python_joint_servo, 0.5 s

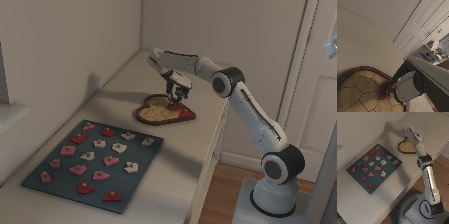R joints 31 50 53 -69 103 77, 596 -478 832, 2 -2 -100, -69 -72 0, 0, tips 21 50 177, 23 80 179, 9 63 92, -15 60 81, -31 59 74. Torso joints 364. Base. Camera 157 1191 1775, 24 -83 -50, -95 -31 7
arm.servo_j([0.539, 0.878, 0.924, -1.197, 1.804, 1.346])
arm.gripper.move(0.000)
arm.move_thumb(0.021, 0.050, 0.177)
arm.move_index(0.023, 0.080, 0.179)
arm.move_middle(0.009, 0.063, 0.092)
arm.move_ring(-0.015, 0.060, 0.081)
arm.move_little(-0.031, 0.059, 0.074)
torso.move(0.364)
base.move(0.000, 0.000, 0.000)

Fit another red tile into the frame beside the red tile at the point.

arm.servo_j([0.535, 0.892, 0.919, -1.209, 1.802, 1.355])
arm.move_thumb(0.022, 0.058, 0.175)
arm.move_index(0.024, 0.073, 0.177)
arm.move_middle(0.009, 0.063, 0.091)
arm.move_little(-0.030, 0.059, 0.075)
